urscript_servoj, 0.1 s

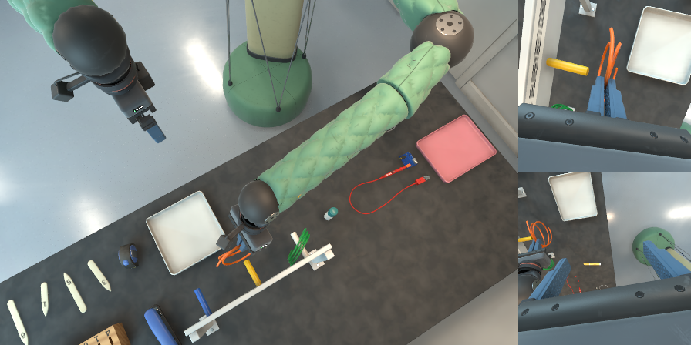R joints 104 30 -86 84 -79 102 -80, 864 -102 1308, -1 0 -100, -70 -71 0, 110. L joints 92 27 -101 70 86 -60 -4, 1048 118 1034, 35 -14 -92, -73 -67 -17, 5. Torso joints 744. Camera 1116 175 1896, -29 -6 -96, -19 98 0
servoj([1.8142, 0.5269, -1.4971, 1.4666, -1.3795, 1.7785, -1.3942]) # right
rq_move(0) # right
servoj([1.6123, 0.4670, -1.7593, 1.2156, 1.5064, -1.0513, -0.0678]) # left
rq_move(245) # left
set_torso([0.744])

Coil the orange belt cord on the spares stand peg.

servoj([1.6008, 0.4611, -1.7451, 1.1590, 1.5214, -1.0530, -0.1228]) # left
rq_move(255) # left
